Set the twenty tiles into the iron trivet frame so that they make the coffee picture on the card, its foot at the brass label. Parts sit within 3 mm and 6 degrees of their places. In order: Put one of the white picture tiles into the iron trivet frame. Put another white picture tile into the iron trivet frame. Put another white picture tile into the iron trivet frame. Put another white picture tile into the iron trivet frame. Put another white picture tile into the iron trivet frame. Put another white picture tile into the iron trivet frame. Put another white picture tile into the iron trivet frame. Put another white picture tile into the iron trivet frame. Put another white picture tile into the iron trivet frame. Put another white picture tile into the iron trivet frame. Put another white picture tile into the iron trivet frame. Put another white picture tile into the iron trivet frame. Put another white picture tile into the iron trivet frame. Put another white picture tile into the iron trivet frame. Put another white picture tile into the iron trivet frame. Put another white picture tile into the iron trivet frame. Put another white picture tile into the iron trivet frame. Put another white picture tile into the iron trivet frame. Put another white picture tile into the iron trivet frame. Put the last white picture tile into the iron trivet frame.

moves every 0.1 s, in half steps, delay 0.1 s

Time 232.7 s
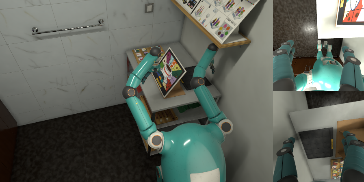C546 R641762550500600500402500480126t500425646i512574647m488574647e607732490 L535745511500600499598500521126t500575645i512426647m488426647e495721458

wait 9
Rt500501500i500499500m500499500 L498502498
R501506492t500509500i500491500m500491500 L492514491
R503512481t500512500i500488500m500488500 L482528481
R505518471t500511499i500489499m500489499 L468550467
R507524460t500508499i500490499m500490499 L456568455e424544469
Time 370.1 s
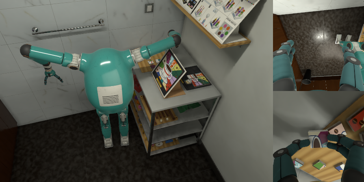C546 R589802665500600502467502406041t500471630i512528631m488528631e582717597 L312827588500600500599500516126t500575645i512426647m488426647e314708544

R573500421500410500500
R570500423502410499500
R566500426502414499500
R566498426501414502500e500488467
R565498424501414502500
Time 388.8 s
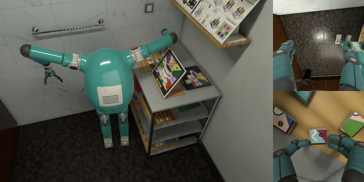C546 R573806677500600498421501561047t500467630i512531631m488531631e578720609 L312827588500600500599500516126t500575645i512426647m488426647e314708544

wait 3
R500510500
R501520502
R501522502
R500514500501498502500
R500508500
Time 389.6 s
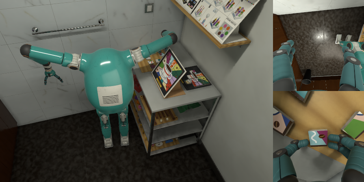C546 R573810677500600498421501561047t500467630i512531631m488531631e577722610 L312827588500600499599500516126t500575645i512426647m488426647e314708544

R500502500500500500500
hold
R500500500
Rt500503500i500497500m500495500
Rt500511500i500489500m500489500
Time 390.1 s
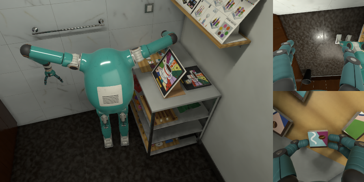C546 R573811677500600498421501561047t500467630i512531631m488531631e577722610 L312827588500600499599500516126t500575645i512426647m488426647e314708544

Rt500502499i500499499m500498499
Rt500502498i500500499m500498499
Rm500499498
R500500500t500505498i500497499m500495499
R500496500t500505499
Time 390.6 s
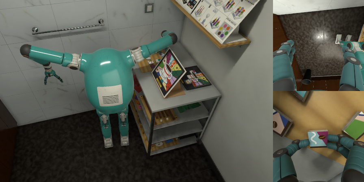C546 R573811677500600498421501561041t500470629i512528630m488528630e577722610 L312827588500600499599500516126t500575645i512426647m488426647e314708544

R500486500
R502474499
R512466493500502500500t500506498i500496499m500494498
R527464482500506500500
R547472469499510498500t500507497i500495499
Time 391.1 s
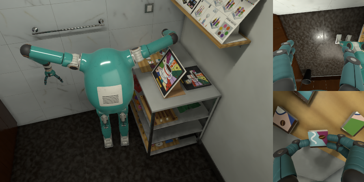C546 R575805676500600498421501562041t500470630i512528630m488528631e578720608 L312827588500600500599500516126t500575645i512426647m488426647e314708544

R565484457499512498500
R581494445499516498500t500508497i500494499m500493498
R591498435499520498500
R596500428497522500500t500509496i500493498m500492497
R595500427499520498500
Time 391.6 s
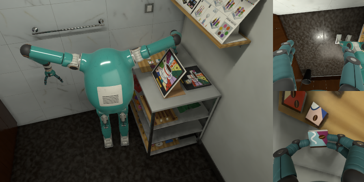C546 R595802662500600497431502573040t500470630i512528631m488528631e581716597 L312827588500600500599500516126t500575645i512426647m488426647e314708544

R592500426498520497500t500511496m500491496
R591498425498522497500i500492497m500490496
R588498424499520498500
R587500420499520498500
R586500418496522498500
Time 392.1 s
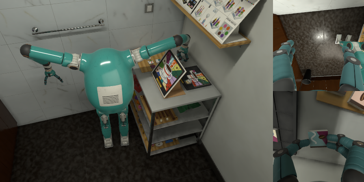C546 R620802642501600496447504585040t500470630i512528631m488528631e583713587 L312827588500600500599500516126t500575645i512426647m488426647e314708544

R586500418496522498500
R585500417499520498500
R580502418499520498500
R571508425496518498500
R558514438496514498500
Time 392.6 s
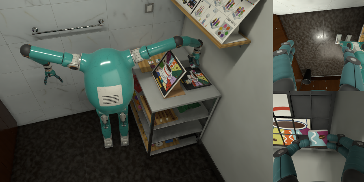C546 R640802622501600494463506593040t500470630i512528631m488528631e584714586 L312827588500600500599500516126t500575645i512426647m488426647e314708544

R541514455499508498500
R525512473499504498500
R512508486
R504504495500502500500
hold
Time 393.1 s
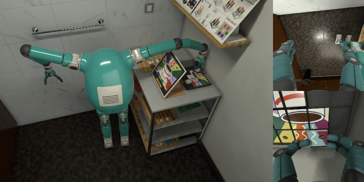C546 R651805611501600492470508595040t500470630i512528631m488528631e584721590 L312827588500600500599500516126t500575645i512426647m488426647e314708544

hold
hold
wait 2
R502508503501500502500
R504518505
R502520503501500502500
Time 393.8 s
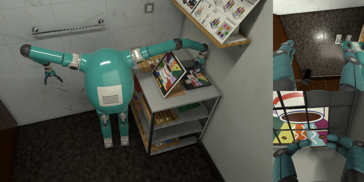C546 R651806612501600493471507595040t500470630i512528631m488528631e585722591 L312827588500600500599500516126t500575645i512426647m488426647e314708544

R501516502
R500510500
R500506503
hold
hold
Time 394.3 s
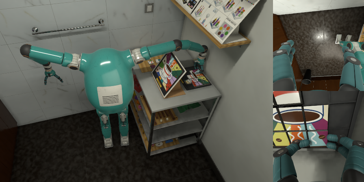C546 R651810612500600493471506595040t500470630i512528631m488528631e585726593 L312827588500600500599500516126t500575645i512426647m488426647e314708544

hold
Rt500506498i500496499m500495499
Rt500500499i500499500m500499500
Rt500498500i500502500m500502500
Rt500497500i500503500m500503500
Rt500497500i500504500m500504500
hold
R500494500
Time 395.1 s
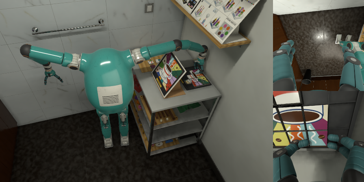C546 R651810612500600493471506595046t500467630i512531631m488531631e585726593 L312827588500600499599500516126t500575645i512426647m488426647e314708544

R500484500t500500499
R495474506500494500500
R485470519500486500500
R469474539501470502500
R456482557501450502500
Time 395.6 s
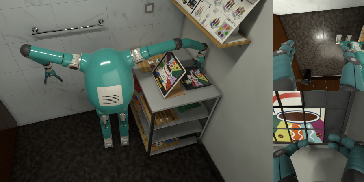C546 R649804615501600493463506593047t500467629i512532631m488531631e584721591 L312827588500600500599500516126t500575645i512426647m488426647e314708544

R438490573501432502500
R421496584501416502500
R409498588501408502500
R401500584501406502500
R394500575501404502500
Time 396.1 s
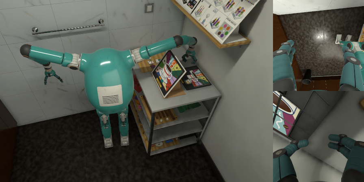C546 R629802636503600496411504545047t500467629i512532631m488531631e583713587 L312827588500600499599500516126t500575645i512426647m488426647e314708544

R389500566501406502500
R386500555501408502500
R380502545500406503500
R376500533500406503500
R375500521498406504500
